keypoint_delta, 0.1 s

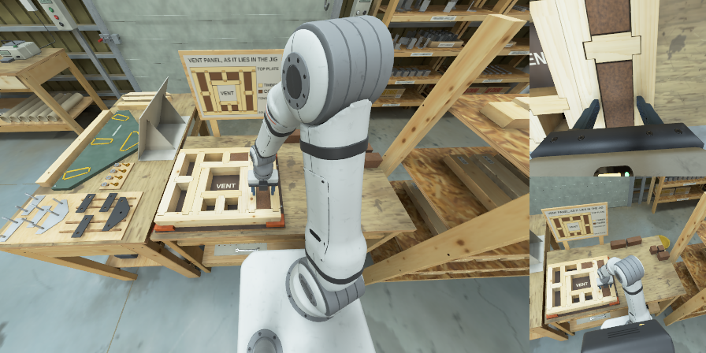R -6 625 405, 0 100 0, 100 0 4, 67. Base. Head -2 52. Camera 718, 0 79 62, 100 0 0

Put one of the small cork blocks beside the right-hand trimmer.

R502493501500500499500500501 B500500500 E500499
